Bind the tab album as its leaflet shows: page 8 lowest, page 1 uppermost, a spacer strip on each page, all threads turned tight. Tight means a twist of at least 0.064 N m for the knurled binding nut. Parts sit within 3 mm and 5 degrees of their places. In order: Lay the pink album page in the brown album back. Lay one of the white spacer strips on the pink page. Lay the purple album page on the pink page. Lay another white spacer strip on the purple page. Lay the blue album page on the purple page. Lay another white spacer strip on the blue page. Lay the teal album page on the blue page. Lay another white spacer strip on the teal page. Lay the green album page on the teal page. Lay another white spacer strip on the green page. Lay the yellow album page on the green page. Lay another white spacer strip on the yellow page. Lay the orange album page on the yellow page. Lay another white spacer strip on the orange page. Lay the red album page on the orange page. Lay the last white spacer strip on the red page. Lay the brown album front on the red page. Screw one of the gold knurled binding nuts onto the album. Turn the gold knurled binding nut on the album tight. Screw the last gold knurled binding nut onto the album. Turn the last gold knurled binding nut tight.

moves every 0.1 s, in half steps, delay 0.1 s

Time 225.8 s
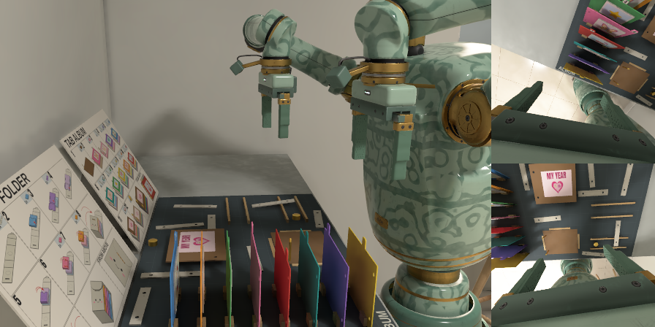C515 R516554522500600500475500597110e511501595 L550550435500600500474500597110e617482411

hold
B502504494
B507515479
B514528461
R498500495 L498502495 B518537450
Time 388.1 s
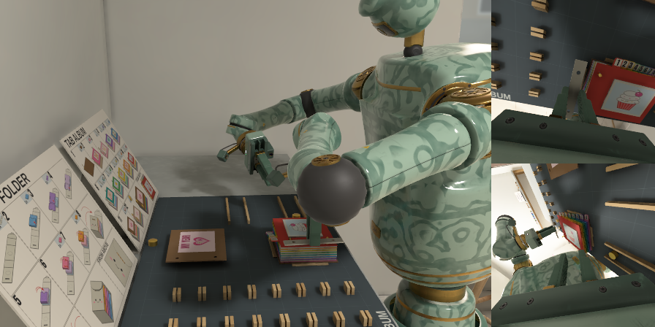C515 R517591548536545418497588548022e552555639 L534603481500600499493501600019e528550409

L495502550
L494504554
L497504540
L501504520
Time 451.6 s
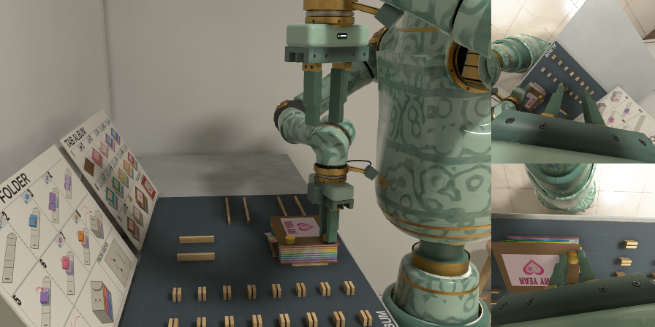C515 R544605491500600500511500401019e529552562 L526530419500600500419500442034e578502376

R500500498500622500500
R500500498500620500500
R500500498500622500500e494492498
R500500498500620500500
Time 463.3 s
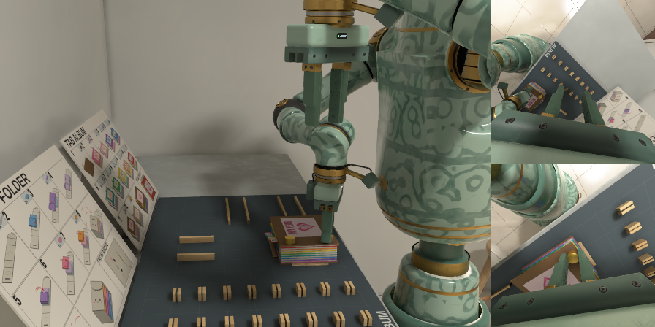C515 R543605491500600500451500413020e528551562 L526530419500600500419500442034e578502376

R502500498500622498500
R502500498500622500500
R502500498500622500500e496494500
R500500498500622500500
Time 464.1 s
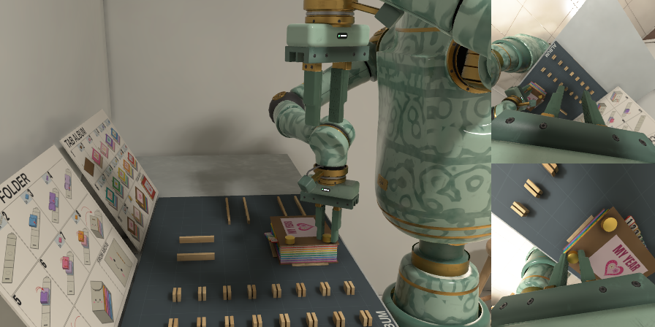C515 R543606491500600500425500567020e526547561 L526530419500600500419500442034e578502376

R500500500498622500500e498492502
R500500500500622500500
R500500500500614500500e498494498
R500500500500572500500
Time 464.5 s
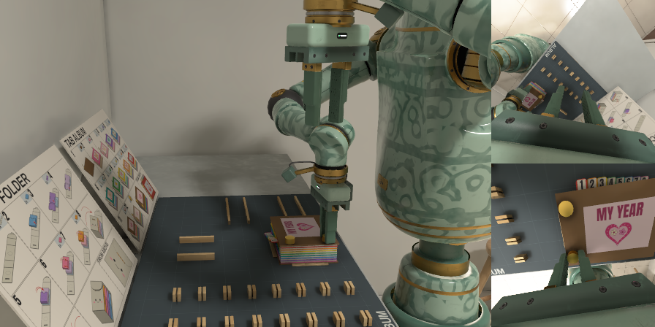C515 R543606491500600500504500600020e525545561 L526530419500600500419500442034e578502376

R500498500500528500500
hold
hold
R500500500500450500510
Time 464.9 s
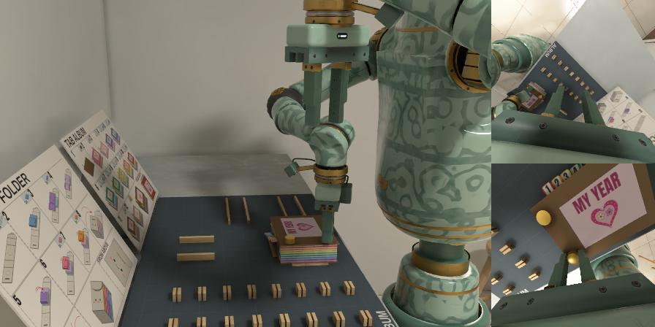C515 R543606491500600500526500597020e525545561 L526530419500600500419500442034e578502376

R500500500500400500509
R500500500500378502500e506514500
R500498500500378502500
R502498500500378500500
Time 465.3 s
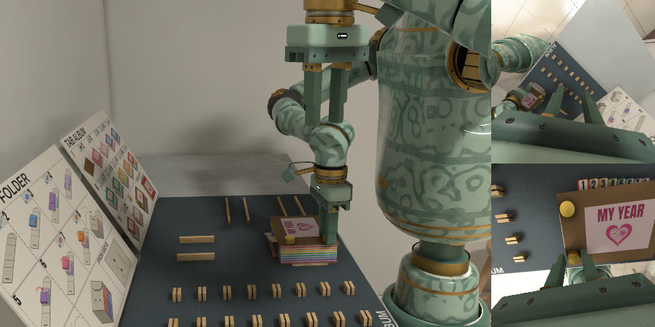C515 R543606491500600500460500591029e526547561 L526530419500600500419500442034e578502376

R502500500500378500500e508510503
R502500500500378500500
R500500500500378500500
R500500500500376500500e506512500
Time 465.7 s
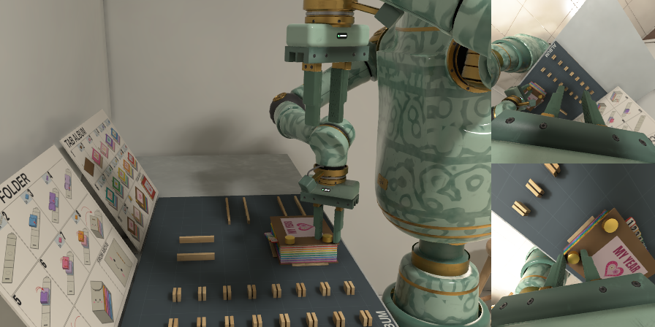C515 R543605491500600500403500526029e527548562 L526530419500600500419500442034e578502376

R500500500500378500500
R502500500500378500500
R502498500500378500500e506512500
R500498500500378500500
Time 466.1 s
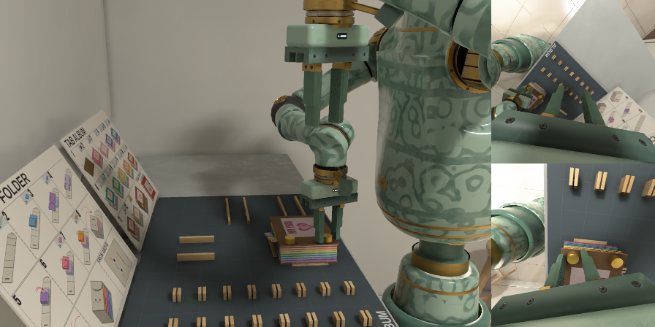C515 R543605491501600500426501433029e528551562 L526530419500600500419500442034e578502376

R500500502500378500500
R500500500498378500500
R500500500498378500500e510512503
R500498500500378502500
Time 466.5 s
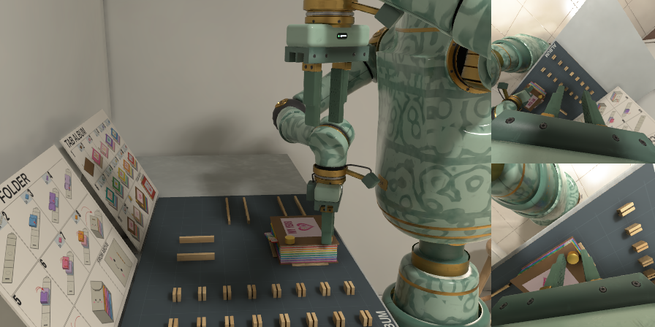C515 R543606491501600500495500400029e529553562 L526530419500600500419500442034e578502376

R502500502500378502500
R502500500500378500500e508512503
R500500500500378500500
R500498500500378500500
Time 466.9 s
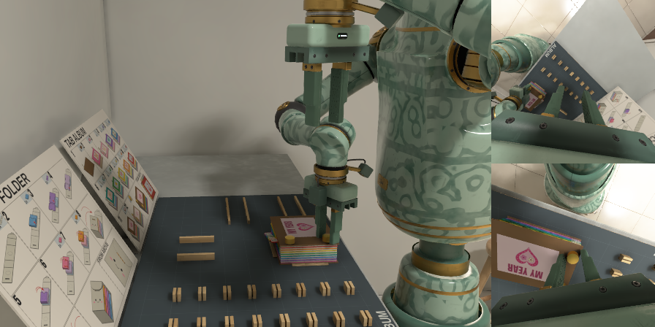C515 R543606491500600500575500434029e531555562 L526530419500600500419500442034e578502376

R500498500500378500500e506510502
R502500500500378500500
R502500500500386500500
R500498500500426500500
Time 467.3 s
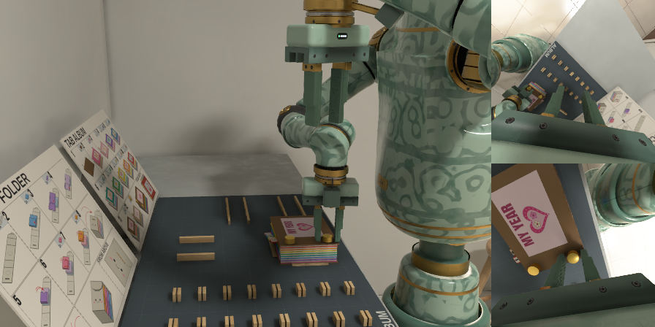C515 R543606491500600500599500516029e532556562 L526530419500600500419500442034e578502376

hold
hold
hold
R502500500500550500487e502502502
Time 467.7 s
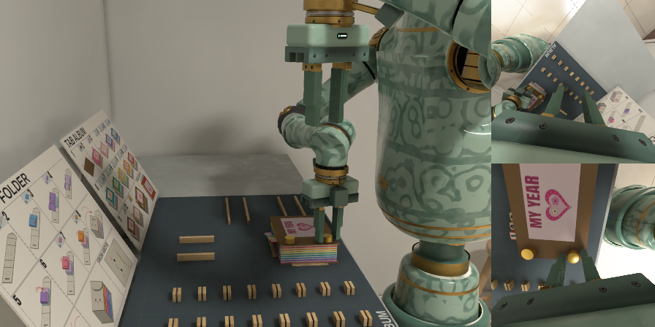C515 R543605491500600500593500537029e532556562 L526530419500600500419500442034e578502376

R502500500500598500500
R500500500500620500500
R500500500500622500500e494494502
R502500500500624500500
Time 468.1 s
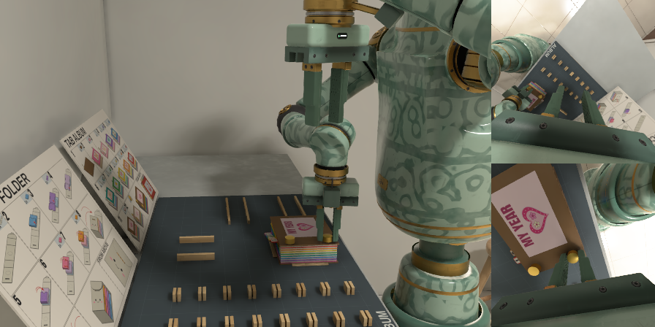C515 R543605491500600500596500471020e531555562 L526530419500600500419500442034e578502376

R502500500500622500500
R502500500500622500500e496494502
R502500500500622500500
R502500500500622500500
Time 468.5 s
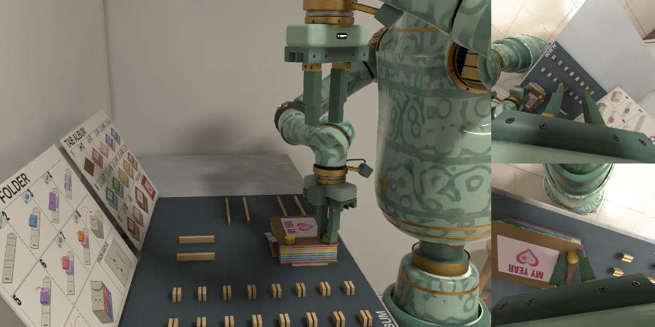C515 R543605491500600500537500407020e530553562 L526530419500600500419500442034e578502376

R502500500500622500500e496494500
R502500500500622500500
R502500498500622500500
R502500498500622500500e496492498
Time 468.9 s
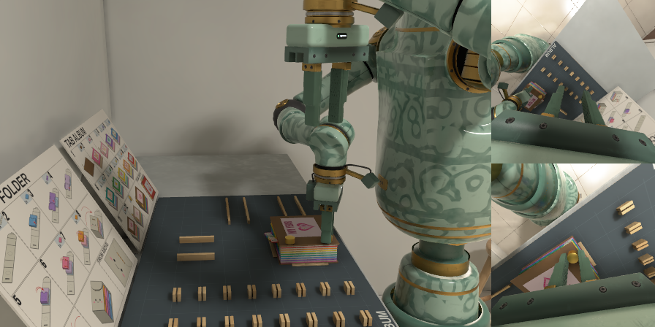C515 R543606491500600500451500413020e528551562 L526530419500600500419500442034e578502376

R502500498500624500500
R502500498500622500500
R502500498500622500500e496494498
R500500498500622500500
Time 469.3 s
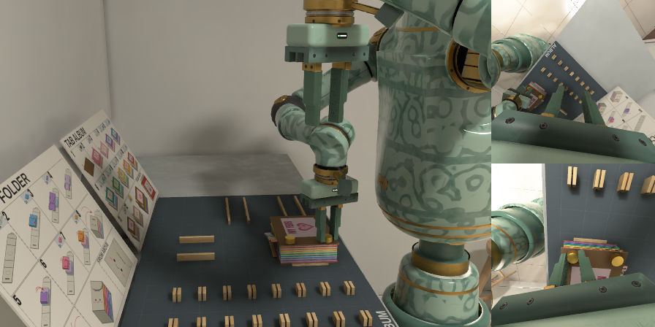C515 R543606491500600500401500483020e527549562 L526530419500600500419500442034e578502376

R500500498500624500500
R500500498500622500500e496494500
R500500498500624502500
R500500498498622502500
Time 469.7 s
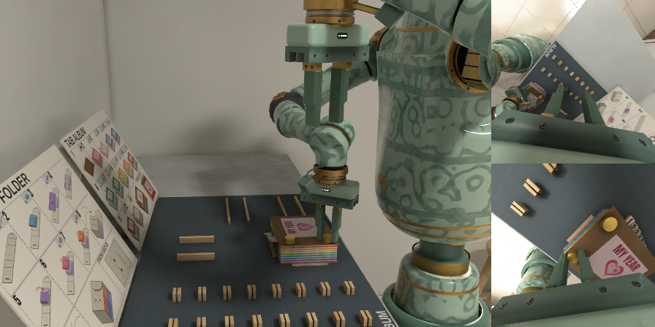C515 R544606491500600501433500574020e526547561 L526530419500600500419500442034e578502376

R500500498498622502500e496494500
R500500498500622500500
R498500498500614500500
R498500500498572500500e500498502
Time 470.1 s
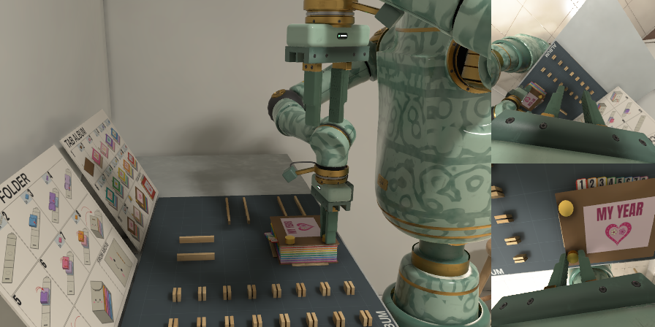C515 R544606491500600501514499599020e525545561 L526530419500600500419500442034e578502376

R498500500498528500500
hold
hold
R500500500500450502510
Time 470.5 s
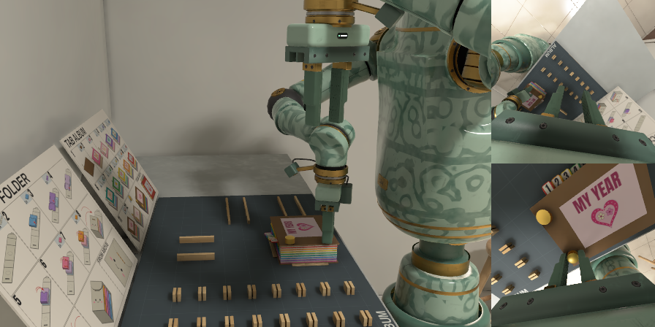C515 R544606491501600500526500597020e525545561 L526530419500600500419500442034e578502376

R500500500500400502509
R500500500500380500500e506512502
R500500500500378500500
R500500500500378500500
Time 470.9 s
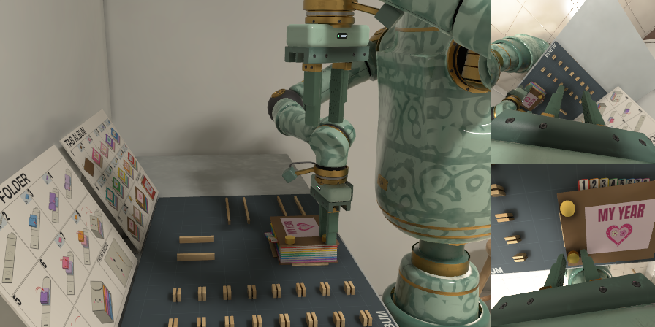C515 R543606491500600500460500592029e526547561 L526530419500600500419500442034e578502376

R500500500500378500500e506512502
R502498500500378500500
R502498500500378500500
R502500500500376500500e508510501
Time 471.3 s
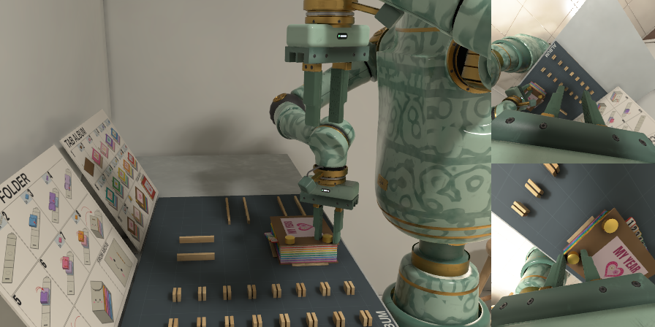C515 R543606491500600500401500515029e527549562 L526530419500600500419500442034e578502376

R500500500500378500500
R500500502500378500500
R500500500500376500500e506512502
R500500500500376500500
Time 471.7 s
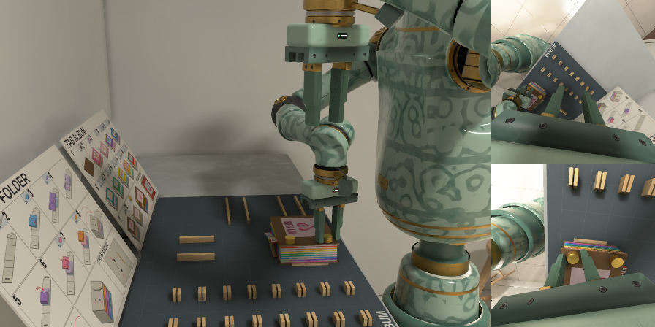C515 R543606491500600500426500432029e528551562 L526530419500600500419500442034e578502376

R500500500500378500500
R502498500498378500500e506510502
R502498500498380500500
R500500500500378502500
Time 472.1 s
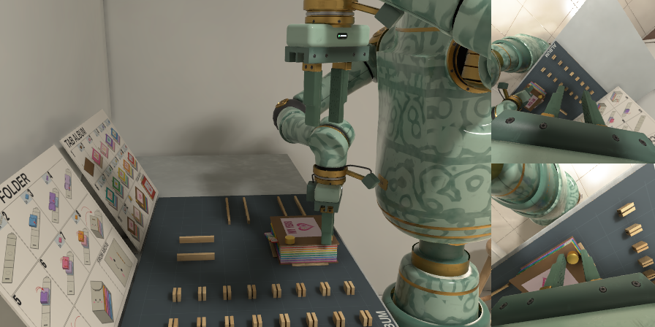C515 R543606491500600500506500400029e530553562 L526530419500600500419500442034e578502376

R500500500500378502500e508510501
R502500500500378500500
R502498502500378500500
R500500500500376500500e508512503
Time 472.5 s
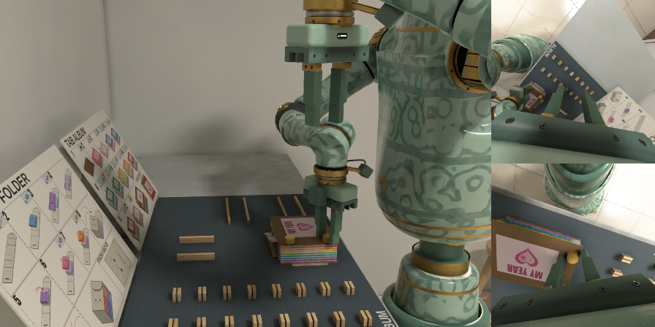C515 R543606491500600500581500442029e531554562 L526530419500600500419500442034e578502376

R500500500500378500500
R500500500500378500500
R502498500500386500500e508510501
R502500500500428500500
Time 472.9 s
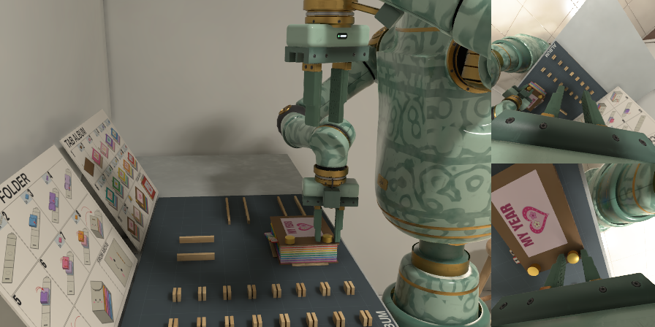C515 R543606491500600500599500516029e532556562 L526530419500600500419500442034e578502376

R500500500500472500500
hold
hold
R502498500500546500483
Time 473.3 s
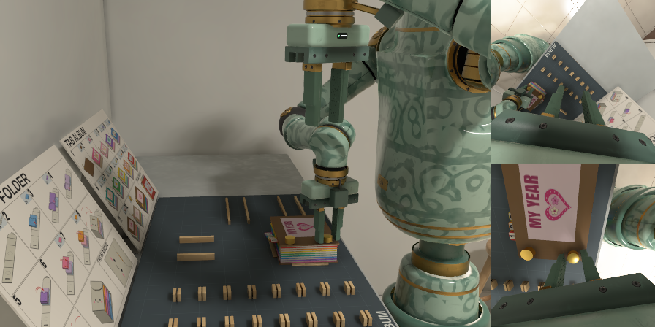C515 R543606491500600500593500537029e533557562 L526530419500600500419500442034e578502376

R502498502500592500500
R500500502500614500500e494494502
R500500500500614500500
R500500500500612500500
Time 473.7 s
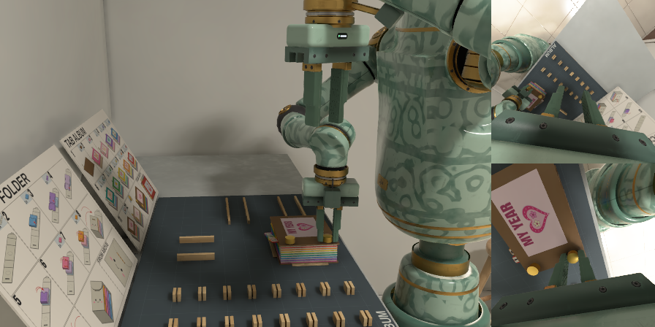C515 R543606491500600500597500474020e531555562 L526530419500600500419500442034e578502376

R500500500500614500492e496492500
R502500500500614500500
R502500500500614500500
R502500500500614500500e496494500
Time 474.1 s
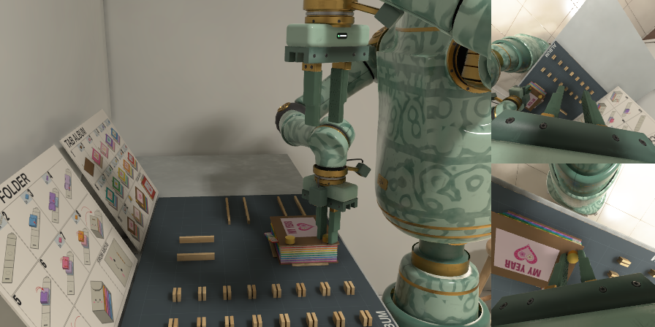C515 R543606491500600500537500407020e530553562 L526530419500600500419500442034e578502376

R502500500500614500500
R502500500500614500500
R502500500500614500500e496494498
R502500498500614500500
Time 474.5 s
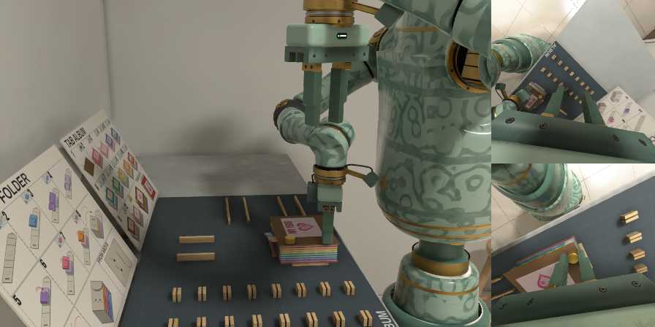C515 R543606491500600500466500406020e529552562 L526530419500600500419500442034e578502376

R502500498500614500500
R502500498500614500500e496494498
R502500498500614500500
R500500498500614500500
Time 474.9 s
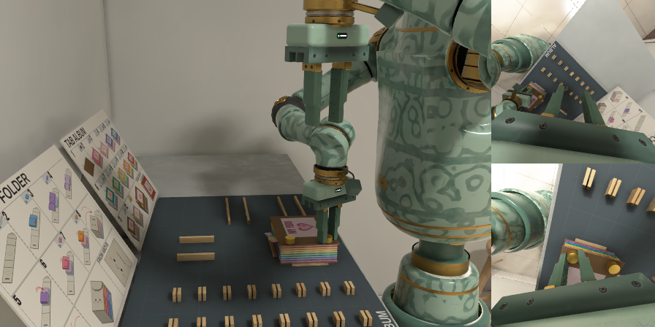C515 R543606491500600500408500462020e528550562 L526530419500600500419500442034e578502376

R500500498500614500500e496496500
R500500498500614500500
R500500498498614500500
R500500498498614500500e498494500
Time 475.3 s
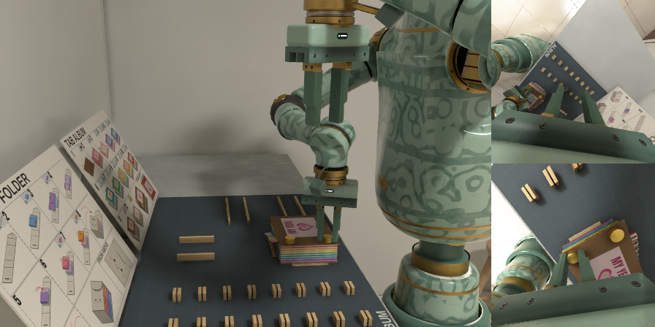C515 R544606491500600501409500542020e527548562 L526530419500600500419500442034e578502376

R498500498500614500500
R498500498500614500500
R498500498500606502500e496494500
R498500500500568502500
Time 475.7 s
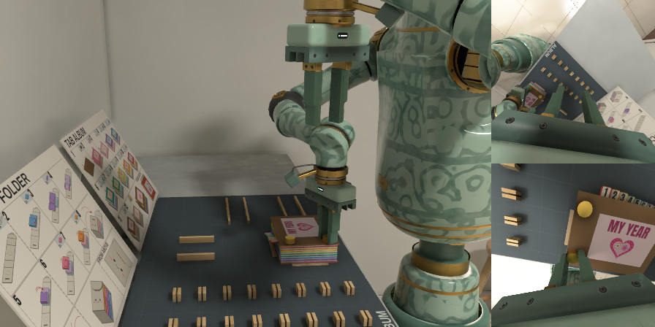C515 R544606491500600500469500595020e526546561 L526530419500600500419500442034e578502376

hold
R500498500
R500498500500502500500
hold
hold
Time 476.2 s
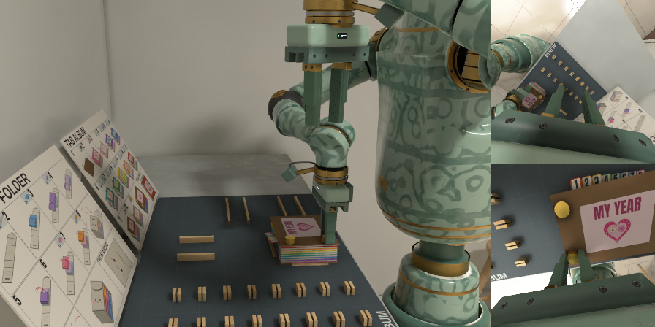C515 R543606491500600500490500599019e526546561 L526530419500600500419500442034e578502376

R500498500500500500530
hold
hold
hold
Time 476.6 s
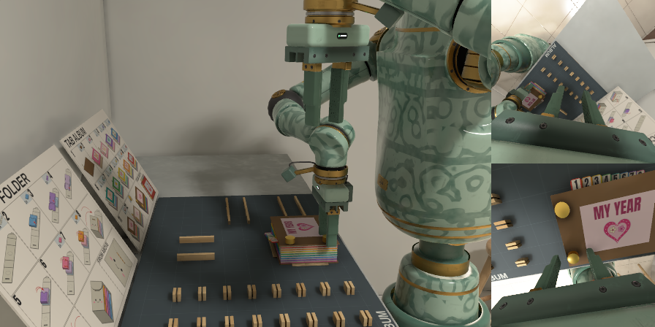C515 R543606491500600500490500599049e526546561 L526530419500600500419500442034e578502376

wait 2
R500496500
R500476500
R498452504
R484438527
R464436556
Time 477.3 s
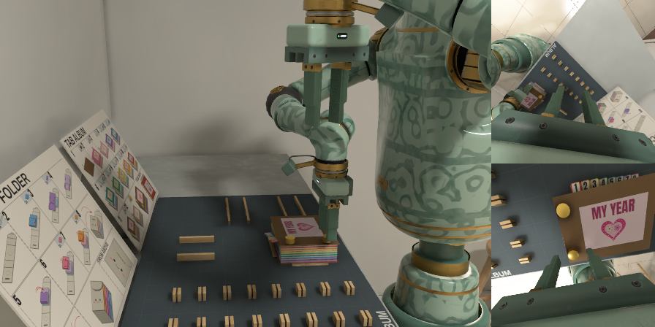C515 R542597493500600500490500599049e522540563 L526530419500600500419500442034e578502376

R446448580e482464589
R437460594500500500500e493474606
R433468600e502476610
R431468599e510474609
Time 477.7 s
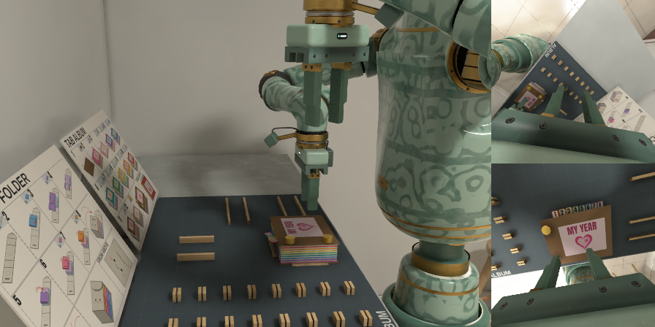C515 R531589509500600500490500599049e520533584 L526530419500600500419500442034e578502376

R433468600e519476604
R431468601
R433470600500500500500
R437472592
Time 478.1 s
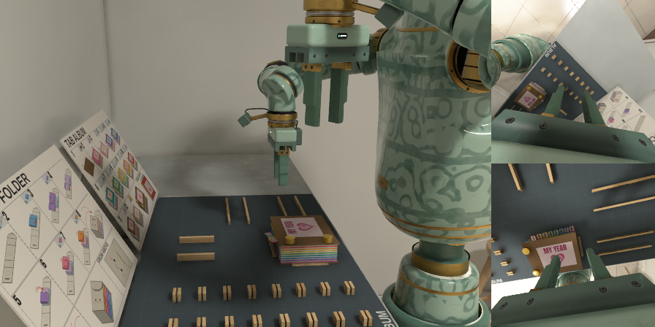C515 R515582532500600499490501599049e525528605 L526530419500600500419500442034e578502376

R453478573
R469484548
R484492523
hold
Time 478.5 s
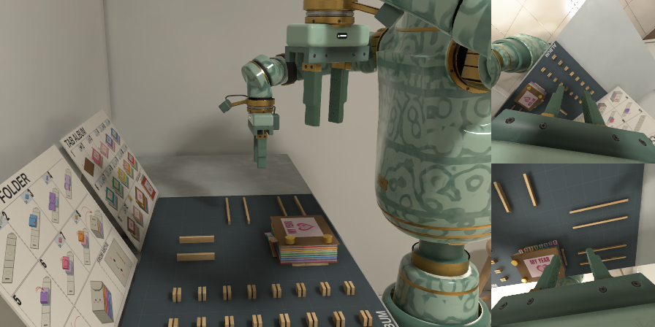C515 R508578543500600499490501599049e530525613 L526530419500600500419500442034e578502376

hold
hold
hold
hold
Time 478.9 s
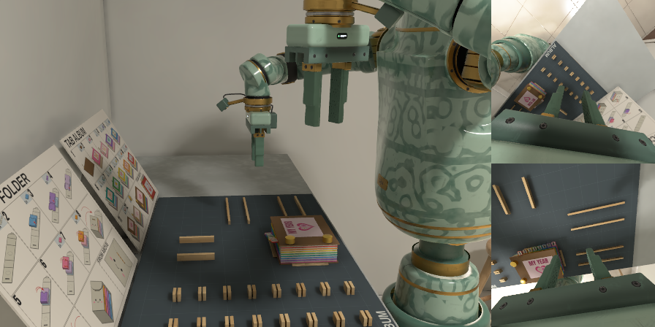C515 R507578544500600500490500599049e529525613 L526530419500600500419500442034e578502376

hold
hold
hold
hold
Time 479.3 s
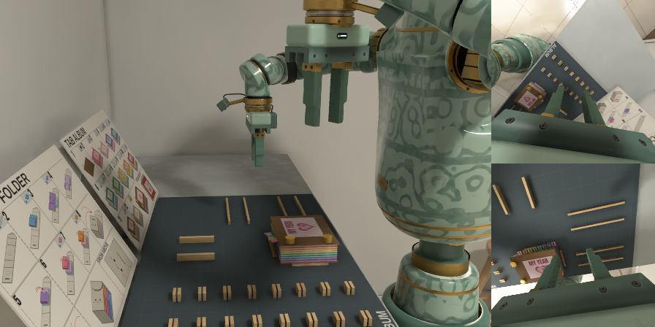C515 R507578544500600500490500599049e529525613 L526530419500600500419500442034e578502376

done
